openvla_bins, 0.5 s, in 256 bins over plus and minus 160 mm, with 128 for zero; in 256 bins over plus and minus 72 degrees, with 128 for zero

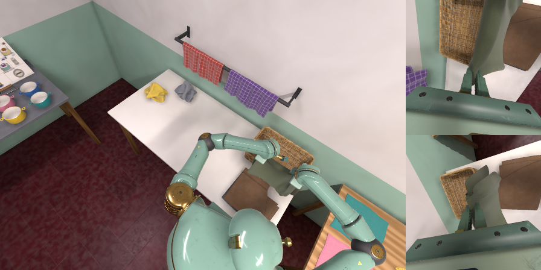R 455 202 973, 21 20 96, -61 79 -3, 8. L 314 101 1029, 20 21 96, -61 79 -4, 8. Base. Camera 1288, 6 -51 -86

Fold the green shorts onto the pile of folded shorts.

155 97 135 137 134 125 11 155 96 135 137 134 125 9 128 128 128
